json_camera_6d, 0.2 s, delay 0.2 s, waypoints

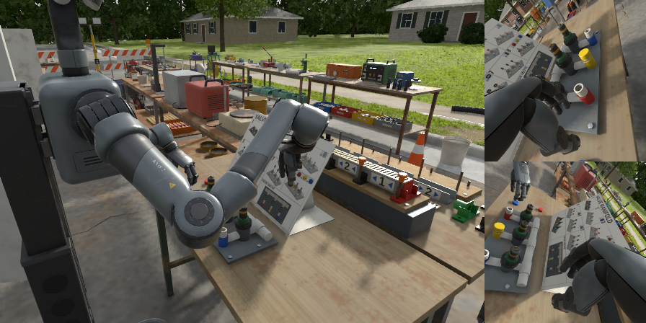R 135 46 886, 0 92 39, -12 -39 91, 37, tips 16 20 123, 26 74 124, 6 74 125, -13 40 66. L -241 84 1240, 1 92 39, -91 -15 38, 47, tips 17 -15 124, 26 -78 125, 6 -78 125, -13 -40 67. Base. Camera 665, 0 -92 -39
{"right": {"position": [0.135, 0.046, 0.886], "rotation": [-0.992, 0.047, -0.115, -0.124, -0.387, 0.914], "gripper": 0.037, "thumb": [0.016, 0.020, 0.123], "index": [0.026, 0.074, 0.124], "middle": [0.006, 0.074, 0.125], "ring": [-0.013, 0.040, 0.066]}, "left": {"position": [-0.241, 0.084, 1.240], "rotation": [-0.407, 0.362, -0.839, -0.913, -0.152, 0.378], "gripper": 0.047, "thumb": [0.017, -0.015, 0.124], "index": [0.026, -0.078, 0.125], "middle": [0.006, -0.078, 0.125], "ring": [-0.013, -0.040, 0.067]}, "base": [0.000, 0.000, 0.000]}

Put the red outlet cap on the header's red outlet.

{"right": {"position": [0.135, 0.046, 0.886], "rotation": [-0.992, 0.047, -0.115, -0.124, -0.386, 0.914], "gripper": 0.039, "thumb": [0.016, 0.020, 0.123], "index": [0.026, 0.074, 0.125], "middle": [0.006, 0.074, 0.125], "ring": [-0.013, 0.041, 0.066]}, "left": {"position": [-0.227, 0.060, 1.336], "rotation": [-0.261, 0.378, -0.888, -0.965, -0.093, 0.244], "gripper": 0.046, "thumb": [0.017, -0.015, 0.124], "index": [0.027, -0.078, 0.125], "middle": [0.006, -0.078, 0.125], "ring": [-0.013, -0.040, 0.067]}, "base": [0.000, 0.000, -0.001]}
